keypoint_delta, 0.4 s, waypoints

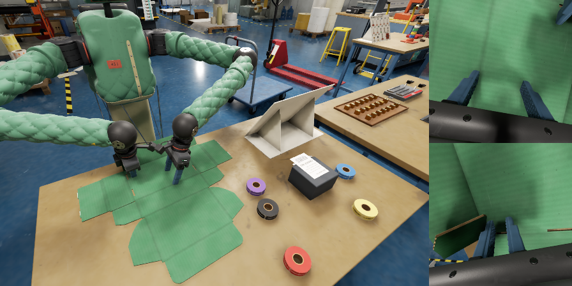R -305 589 565, -13 97 19, 51 23 -83, 19. L -154 593 556, -30 94 -18, -51 0 86, 70. Base. Camera 611, 1 62 79, 100 -1 0

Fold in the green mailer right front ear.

R441483459532515483526499434 L498511499499499508501501499 B500500501
